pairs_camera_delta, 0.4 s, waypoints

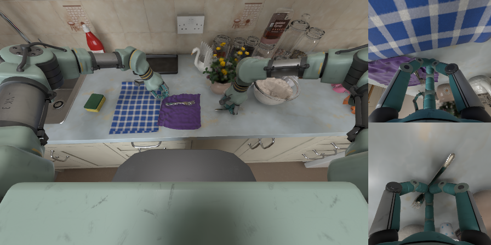R 230 -70 686, 0 50 87, -9 -86 50, 2, tips 0 -12 132, 6 5 132, -7 3 132. L -103 -148 721, 37 40 84, -36 -77 53, 0, tips 0 5 148, 7 -4 147, -6 -2 148. Base. Head 0 60. Camera 1486, 0 -50 -87

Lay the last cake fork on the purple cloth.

R: position x=+0 y=-4 z=-6 grip=-2 thumb thumb_x=+0 thumb_y=+3 thumb_z=-2 index index_x=-4 index_y=-3 index_z=-3 middle middle_x=+4 middle_y=-2 middle_z=-3 | L: position x=+0 y=+0 z=+0 grip=+57 thumb thumb_x=+0 thumb_y=-35 thumb_z=-28 index index_x=-40 index_y=+24 index_z=-41 middle middle_x=+42 middle_y=+23 middle_z=-46 | base forward=+0 left=+0 turn_left=+0.0
